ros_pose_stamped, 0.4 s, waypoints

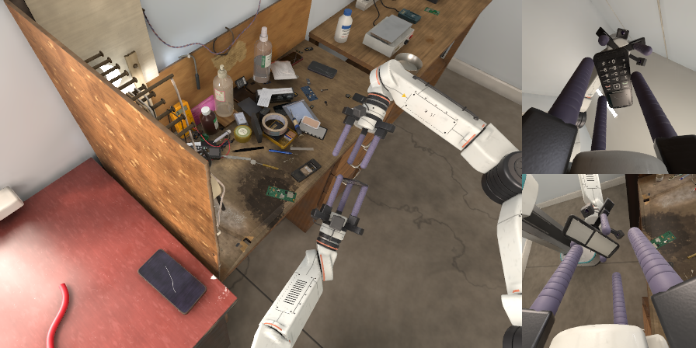R 613 -426 209, -18 79 -58, 81 46 37, 78. L 571 -385 173, 26 -83 49, 75 49 44, 65. Camera 464 179 959, 33 -44 -83, -75 -66 5
right_pose: {position: {x: 0.6135, y: -0.4256, z: 0.2093}, orientation: {x: -0.378, y: -0.805, z: -0.359, w: 0.283}}
right_gripper: {position: 0.0784}
left_pose: {position: {x: 0.5709, y: -0.3846, z: 0.1732}, orientation: {x: 0.396, y: 0.317, z: -0.312, w: 0.803}}
left_gripper: {position: 0.0647}

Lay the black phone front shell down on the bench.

right_pose: {position: {x: 0.5952, y: -0.4244, z: 0.2199}, orientation: {x: -0.316, y: -0.803, z: -0.396, w: 0.313}}
left_pose: {position: {x: 0.5707, y: -0.3848, z: 0.1733}, orientation: {x: 0.396, y: 0.317, z: -0.312, w: 0.804}}
left_gripper: {position: 0.0500}
